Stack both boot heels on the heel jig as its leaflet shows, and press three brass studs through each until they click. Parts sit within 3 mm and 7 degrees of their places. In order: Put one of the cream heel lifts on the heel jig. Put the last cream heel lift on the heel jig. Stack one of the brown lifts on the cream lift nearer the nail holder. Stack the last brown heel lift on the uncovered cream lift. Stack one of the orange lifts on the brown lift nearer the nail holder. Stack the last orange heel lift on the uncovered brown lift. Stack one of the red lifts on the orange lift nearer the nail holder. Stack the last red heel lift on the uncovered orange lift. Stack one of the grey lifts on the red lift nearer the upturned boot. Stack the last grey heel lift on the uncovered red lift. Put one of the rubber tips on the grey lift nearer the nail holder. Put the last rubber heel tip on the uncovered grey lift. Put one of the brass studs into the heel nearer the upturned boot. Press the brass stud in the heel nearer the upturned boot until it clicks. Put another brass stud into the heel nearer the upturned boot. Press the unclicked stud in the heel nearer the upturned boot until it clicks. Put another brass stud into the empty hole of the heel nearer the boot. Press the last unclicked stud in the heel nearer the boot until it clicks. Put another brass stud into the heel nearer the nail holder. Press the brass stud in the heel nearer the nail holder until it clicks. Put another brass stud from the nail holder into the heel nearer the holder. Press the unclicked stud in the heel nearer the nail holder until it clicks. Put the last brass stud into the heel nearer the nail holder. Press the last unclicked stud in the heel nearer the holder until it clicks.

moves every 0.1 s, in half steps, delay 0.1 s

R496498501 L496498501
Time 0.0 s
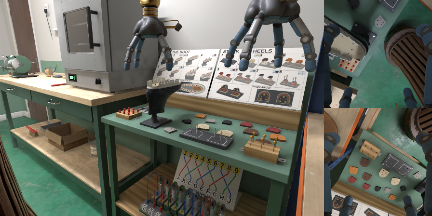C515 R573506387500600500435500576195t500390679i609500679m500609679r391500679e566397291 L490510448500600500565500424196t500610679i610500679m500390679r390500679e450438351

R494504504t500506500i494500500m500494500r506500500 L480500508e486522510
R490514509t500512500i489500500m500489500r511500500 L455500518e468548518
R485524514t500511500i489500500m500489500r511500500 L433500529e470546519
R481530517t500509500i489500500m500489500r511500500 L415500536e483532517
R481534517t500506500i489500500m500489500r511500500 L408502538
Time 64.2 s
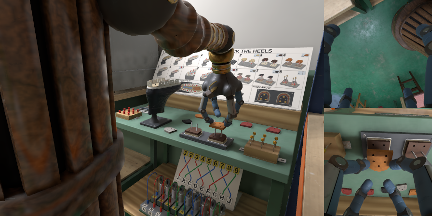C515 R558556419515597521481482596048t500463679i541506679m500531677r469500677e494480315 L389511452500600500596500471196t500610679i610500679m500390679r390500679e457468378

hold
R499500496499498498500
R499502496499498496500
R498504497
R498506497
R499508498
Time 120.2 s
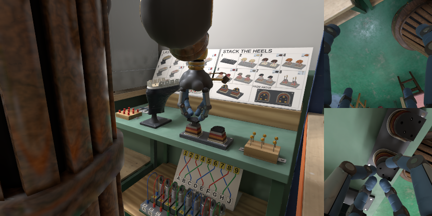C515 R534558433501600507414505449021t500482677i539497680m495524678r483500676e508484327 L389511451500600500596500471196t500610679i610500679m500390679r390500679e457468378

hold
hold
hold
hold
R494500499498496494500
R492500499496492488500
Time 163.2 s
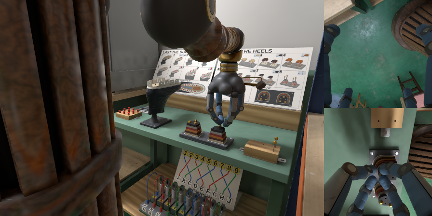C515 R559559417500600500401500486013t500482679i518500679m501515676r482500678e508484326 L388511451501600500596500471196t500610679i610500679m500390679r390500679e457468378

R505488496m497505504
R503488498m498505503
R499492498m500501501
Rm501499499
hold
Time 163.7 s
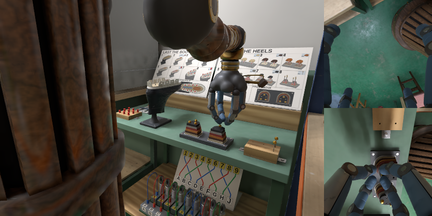C515 R560557417500600500401500486018t500482679i518500679m499520680r482500678e508484326 L389511452500600500596500471196t500610679i610500679m500390679r390500679e457468378

hold
hold
R500490497
R505482491e494500502
R524482466e491498495
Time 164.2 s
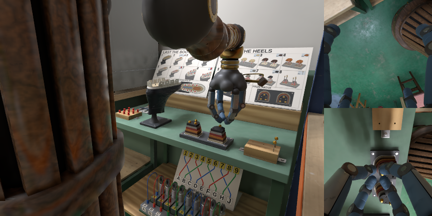C515 R560556416501600500401501486017t500482679i518500679m500519679r482500678e508484326 L389511452500600500596500471196t500610679i610500679m500390679r390500679e457468378

R544486443
R560494428
R570502418
R572504414498498501500
R571506415
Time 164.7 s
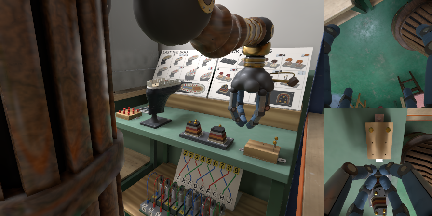C515 R575554399500600500401500486017t500482679i518500679m500519679r482500678e506483321 L389511451500600500596500471196t500610679i610500679m500390679r390500679e457468378

R561508425
R549512439
R529510462
R509508485
R500506497
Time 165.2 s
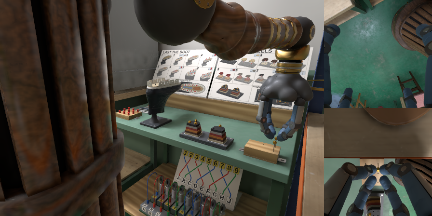C515 R589557383499600500401499485017t500482679i518500679m500519679r482500678e506483320 L389511451500600500596500471196t500610679i610500679m500390679r390500679e457468378

hold
R497498500
hold
hold
hold
R496510501
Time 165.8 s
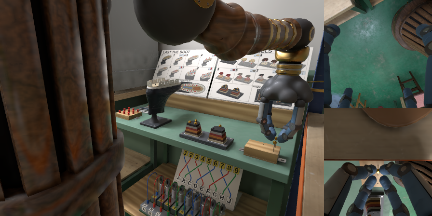C515 R589558383500600500401500485017t500482679i518500679m500519679r482500678e506483320 L389511451500600500596500471196t500610679i610500679m500390679r390500679e457468378

R496522501
R496522498
R496516498
R497508500
hold
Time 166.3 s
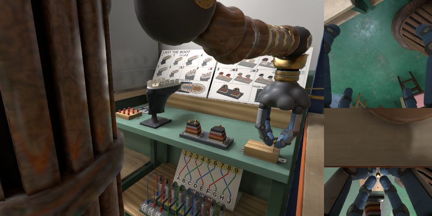C515 R589563383500600500401500485017t500482679i518500679m500519679r482500678e506483320 L389511451500600500596500471196t500610679i610500679m500390679r390500679e457468378

hold
Rt500504500i497500500m500497500r502500501
Rt500506500i495500500m500495500r504500501
Rt500506500i495500500m500494500r505500500
Rt500506499i494500499m500494499r506500499
Rt500501499i494500499m500499499r506500499
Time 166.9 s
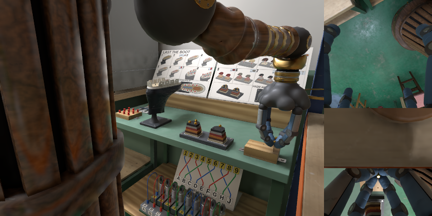C515 R589563383500600500401500485008t500487680i514500679m500515680r486500679e506483320 L389511451500600500596500471196t500610679i610500679m500390679r390500679e457468378

Rt500502499i498500499m500497499r502500499
Rt500505497i494500496m500492496r506500496
Rt500509496i490500494m500488494r510500494
Rt500510494i487500492m500486492r513500492
Rt500509495
hold
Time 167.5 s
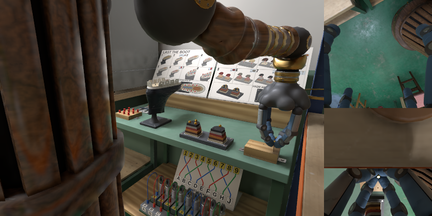C515 R589563383500600500401500485005t500489679i513500679m500514679r488500679e506483320 L389511451500600500596500471196t500610679i610500679m500390679r390500679e457468378

hold
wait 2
R499476498
R497456500
R494454499
R486460505
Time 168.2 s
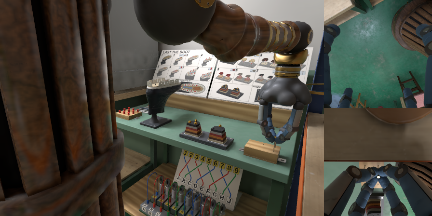C515 R589558383500600500401500485005t500489679i513500679m500514679r488499679e506483320 L389511451500600500596500471196t500610679i610500679m500390679r390500679e457468378

R464464523
R441468541
R419474555
R406478565r511501493e488498494
R403478568501500502500
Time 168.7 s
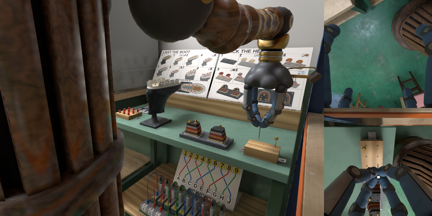C515 R577549392500600500401500485005t500489679i513500679m500514679r488499679e505482317 L389511451500600500596500471196t500610679i610500679m500390679r390500679e457468378

R405480566
R408488564
R420494557
R448502538
R477508516
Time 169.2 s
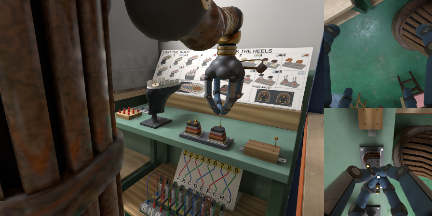C515 R552545410500600500401500486005t500489679i513500679m500514679r488500678e504482317 L389511452500600500596500471196t500610679i610500679m500390679r390500679e457468378

R494506502
R500502500
hold
hold
R497504500
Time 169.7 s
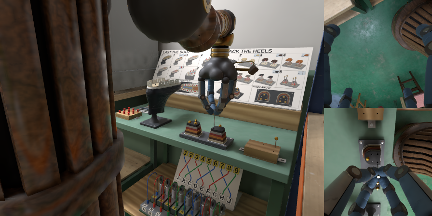C515 R549547412500600500401500485005t500489679i513500679m500514679r488500678e504483318 L389511451500600500596500471196t500610679i610500679m500390679r390500679e457468378

R497508500
R497508500
R499508498
R498508497m501486492r511501494
R498510497
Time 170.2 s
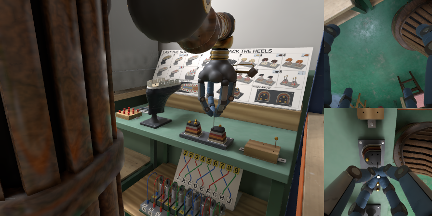C515 R549549412500600500401500485005t500489679i513500679m500514679r488500678e504483318 L389511451500600500596500471196t500610679i610500679m500390679r390500679e457468378

R499516498
R500524500
R500530500
R499532498
R500528497
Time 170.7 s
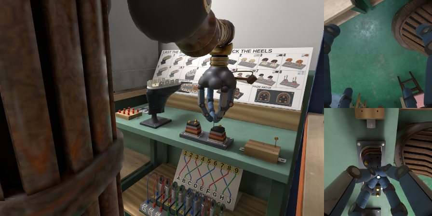C515 R549555412499600500401499485005t500489679i513500679m500513679r488500678e504483319 L389511451500600500596500471196t500610679i610500679m500390679r390500679e457468378

R500522497t500506497i491500495m501489494r508501496
R499512498t500502499i497500499m500496498r503500499
Rt500499500i501500500m500501500r499500500
Ri501500500m500501500
Rt500498499i502500499m500502499r498500499
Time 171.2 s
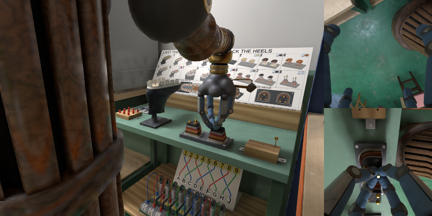C515 R549560412499600500401499485007t500488679i514500679m500514680r487500679e505483319 L389511451500600500596500471196t500610679i610500679m500390679r390500679e457468378

Rt500498499i502500499m500502499r498500499
Rt500495500i504500500m500504500r495500500
Rm500503500r496500500
hold
Rt500499500r500500501
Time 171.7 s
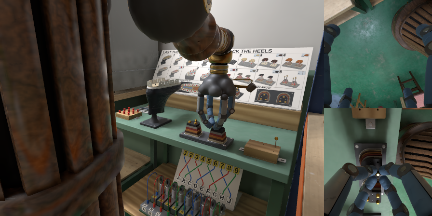C515 R549560412500600500401500485016t500483679i518500679m500518679r482500678e505483318 L389511451500600500596500471196t500610679i610500679m500390679r390500679e457468378

Rr500500501
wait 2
R499488498
R496480498
R483484498
R474494495
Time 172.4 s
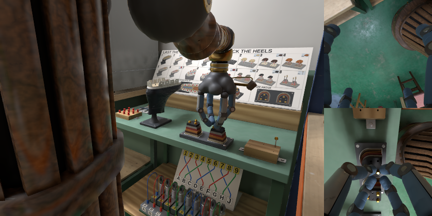C515 R549558412500600500401500485017t500482679i518500679m500519679r482500679e504482318 L389511451500600500596500471196t500610679i610500679m500390679r390500679e457468378

R481506495
R492514496
R497516500
R497516500
R496518498
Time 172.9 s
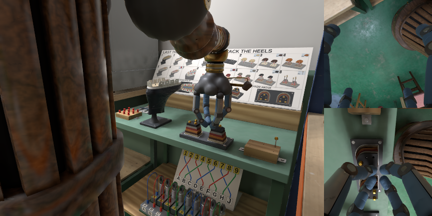C515 R546559412500600500401500486015t500484678i518500679m500519679r482500679e504482317 L389511451500600500596500471196t500610679i610500679m500390679r390500679e457468378

R493512498t500497502
R493498498t500495503
R493484498t500495503
R496484498t500496502
Rt500499500
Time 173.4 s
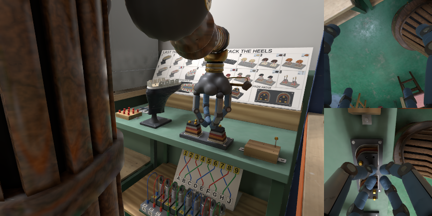C515 R546558412500600500401500485018t500481679i518500679m500519679r482500679e504482316 L389511452500600500596500471196t500610679i610500679m500390679r390500679e457468378

Rt500501499
Rt500502499
R499496498
R502490499
R509482495
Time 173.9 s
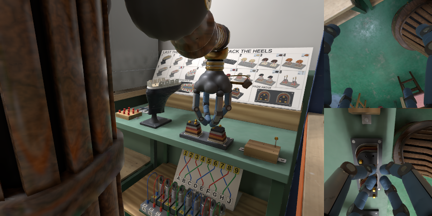C515 R546557412500600500401500485018t500481679i518500679m500519679r482500679e504482316 L389511451500600500596500471196t500610679i610500679m500390679r390500679e457468378

R533478484
R558480470
R579490462e497502512
R594500458
R598504457
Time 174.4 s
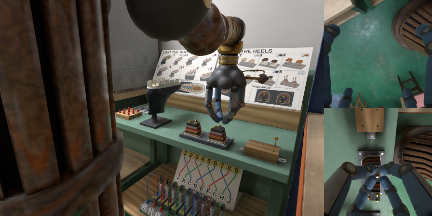C515 R558553406499600500401499485017t500482679i518500679m500519679r482500679e504482317 L389511451500600500596500471196t500610679i610500679m500390679r390500679e457468378

R598504457
R598504454
R594506455
R577510463
R559512472
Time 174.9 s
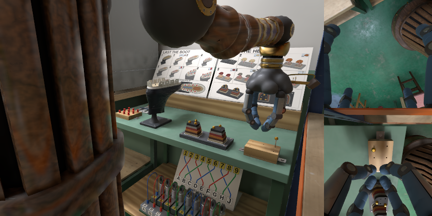C515 R585555394498600500401499485017t500482679i518500679m500519679r482500679e508484325 L389511451500600500596500471196t500610679i610500679m500390679r390500679e457468378

R533512484
R511510494
hold
R497500500
hold
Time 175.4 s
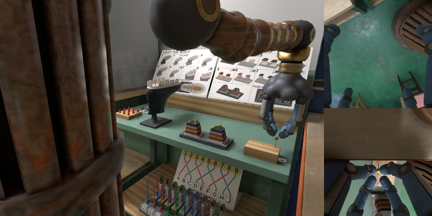C515 R594558390499600500401499485017t500482679i518500679m500519679r482500679e510485329 L389511451500600500596500471196t500610679i610500679m500390679r390500679e457468378

R499498498
R499500498
R496510498
R496520498
R498522497
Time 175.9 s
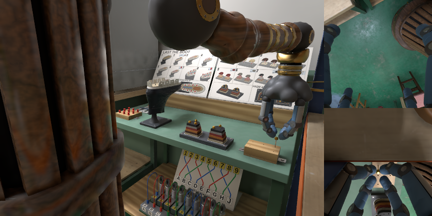C515 R594560390499600500401499485017t500482679i518500679m500519679r482500679e510485329 L389511451500600500596500471196t500610679i610500679m500390679r390500679e457468378

R499518498
R497508500
hold
hold
Rt500503500i497500500m500497500r503500500
Rt500505500i495500500m500495500r505500500
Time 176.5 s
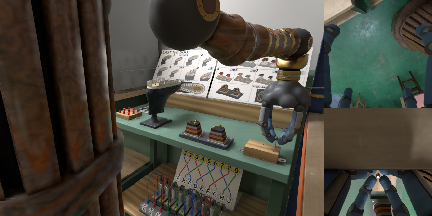C515 R594563390499600500401499485017t500482679i518500679m500519679r482500679e510485329 L389511451500600500596500471196t500610679i610500679m500390679r390500679e457468378

Rt500505500i494500500m500495500r506500500
Rt500505500i494500500m500495500r506500500
Rt500505500i494500500m500494500r506500500
Rt500501499i496500498m500497498r504500498
Rt500504497i492500495m500493495r508500495
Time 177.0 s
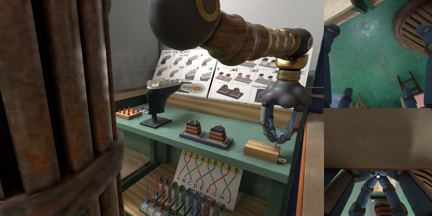C515 R594563390500600500401500485007t500487680i513500680m500514680r487500681e510485329 L389511451500600500596500471196t500610679i610500679m500390679r390500679e457468378

Rt500507494i488500491m500489492r513500491
Rt500508495i487500492m500488493
hold
Ri488500493m500489494
hold
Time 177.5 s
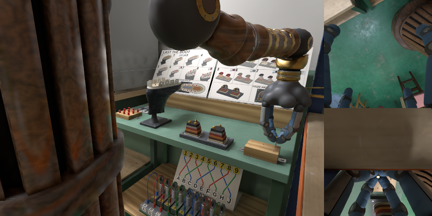C515 R594563390499600500401499485005t500488678i513500679m500513678r488500679e510485329 L389511451500600500596500471196t500610679i610500679m500390679r390500679e457468378

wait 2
R499478498
R499456498
R496454501
R490464503
R470468510
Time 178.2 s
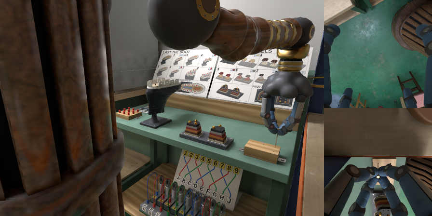C515 R594555390500600500401500485005t500488678i513500679m500513678r488500679e510485329 L389511451500600500596500471196t500610679i610500679m500390679r390500679e457468378

R448470520
R423474532
R405478541
R398480544
R399480543
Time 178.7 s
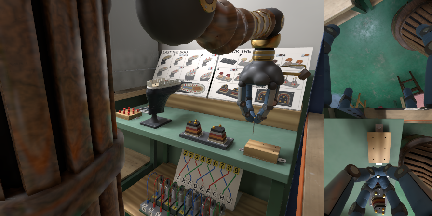C515 R575548399500600500401500485005t500488678i513500679m500513678r488500679e507483322 L389511451500600500596500471196t500610679i610500679m500390679r390500679e457468378

R403484542e487498490
R415490538
R446500524
R476506508
R493506501
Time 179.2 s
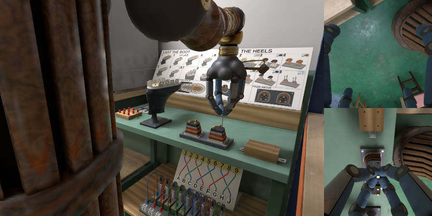C515 R555546408500600500401500485005t500488678i513500679m500513678r488500679e504482317 L389511452500600500596500471196t500610679i610500679m500390679r390500679e457468378

hold
hold
hold
R498502501
R498508501
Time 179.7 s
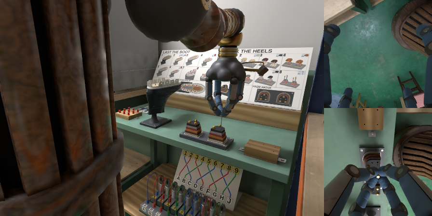C515 R554547408500600500401500485005t500488678i513500679m500513678r488500679e504482317 L389511451500600500596500471196t500610679i610500679m500390679r390500679e457468378

R497508500
R499508498
R499508498
R499510498
R499516498
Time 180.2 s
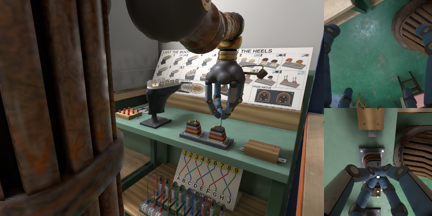C515 R554550409499600500401499485005t500488678i513500679m500513678r488500679e504482318 L389511451500600500596500471196t500610679i610500679m500390679r390500679e457468378

R499524498
R499530498
R499532498
R498530497
R498524497t500505498i491500495m500492496r510500495
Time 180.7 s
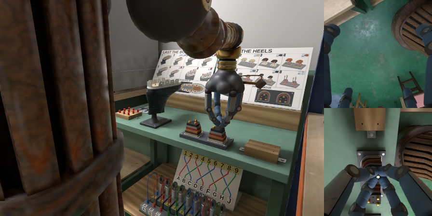C515 R555558409499600500401499485005t500488678i513500679m500513678r488500679e504482318 L389511451500600500596500471196t500610679i610500679m500390679r390500679e457468378

R499512498t500502499i497500498m500497498r503500498
Rt500499500i501500500m500501500r499500500
R499498498i501500500m500501500r499500500
Rt500498500i502500500m500502500r498500500
Rt500498500i502500500m500502500r498500500
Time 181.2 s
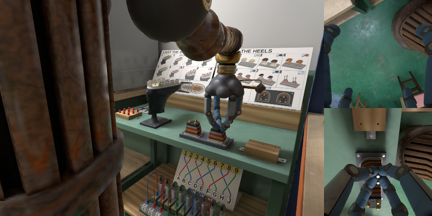C515 R555560408499600500401499485009t500486679i514500679m500515679r486500679e504482318 L389511451500600500596500471196t500610679i610500679m500390679r390500679e457468378

Rt500497500i503500500m500503500r497500500
Ri503500500r496500500
Rt500498500
Rr498500500
Rt500499500
hold
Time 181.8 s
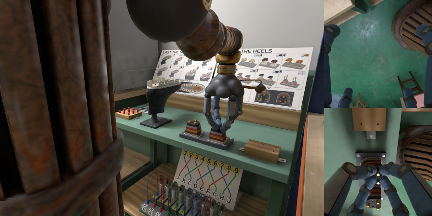C515 R555560408500600500401500485016t500482679i518500679m500518679r482500679e504482318 L389511451500600500596500471196t500610679i610500679m500390679r390500679e457468378

hold
R499488498
R499480496
R501484484
R502494473
R501504479
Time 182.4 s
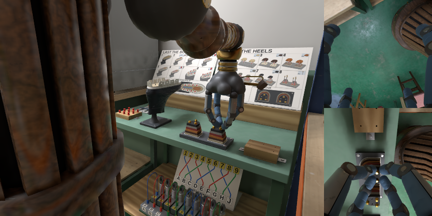C515 R555557406500600500401500485016t500482679i518500679m500518679r481500679e504482316 L389511452500600500596500471196t500610679i610500679m500390679r390500679e457468378

R499512493
R499516498
R498520497
R498520494
R498514491r496500503
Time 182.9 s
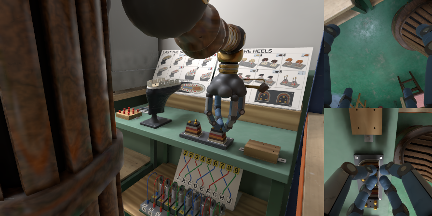C515 R555559406500600501401500485016t500482679i518500679m500518679r485500676e503481315 L388511452500600500596500471196t500610679i610500679m500390679r390500679e457468378

R500500490r494501504
R500486490r494501505
R498486494r495501503
Rr499500500
Rr502500499
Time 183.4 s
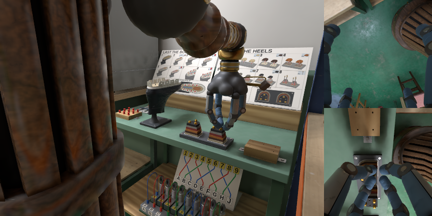C515 R555557404499600500401500485016t500482679i518500679m500518679r479500680e503481314 L389511451500600500596500471196t500610679i610500679m500390679r390500679e457468378

hold
Rr502500499
hold
R499494498t500498500i502500500m500502500r499500499
R499488498
R500478487502500499500t500495500i505500500m500506500r494500500
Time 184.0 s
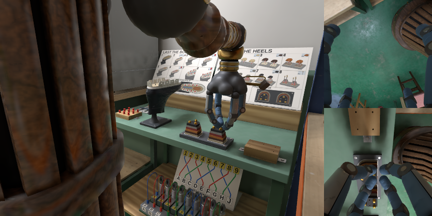C515 R555557404500600500401500485016t500482679i518500679m500518679r482500679e503481314 L389511451500600500596500471196t500610679i610500679m500390679r390500679e457468378

R500466470505500496500t500492500i509500500m500509500r491500500
R498458456509500495500t500495500i505500500m500505500r495500500
R499456443512500493500t500492500i508500500m500508500r492500500
R498458436512500493500t500496500i504500500m500504500r496500500e460464425
R500458434512500493500t500492500i509500500m500509500r491500500e456460428
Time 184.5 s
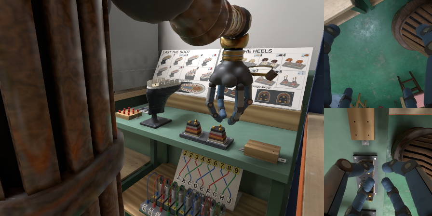C515 R555548396503600506401504485033t500473679i526500679m500526678r474500678e499477303 L389511451500600500596500471196t500610679i610500679m500390679r390500679e457468378

R501458436514500492500t500490500i512500500m500512500r489500500e458454426
R501460436514500492500i510500500e457448425
R499464437512500493500e457446432
R501468439512500493500
R500480454509500495500
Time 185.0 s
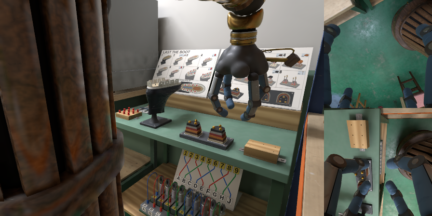C515 R556536379510598518402513486058t500461679i539500679m500539678r462500678e487464283 L389511451500600500596500471196t500610679i610500679m500390679r390500679e457468378

R499496476
R498504491502502499500
hold
hold
hold
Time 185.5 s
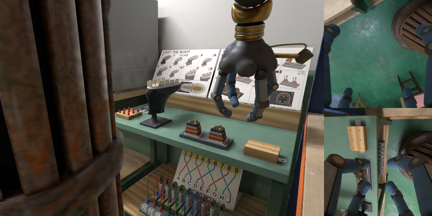C515 R556535373513597522402516488059t500461679i540500679m500540678r461500678e483458276 L389511451500600500596500471196t500610679i610500679m500390679r390500679e457468378

hold
hold
hold
hold
hold
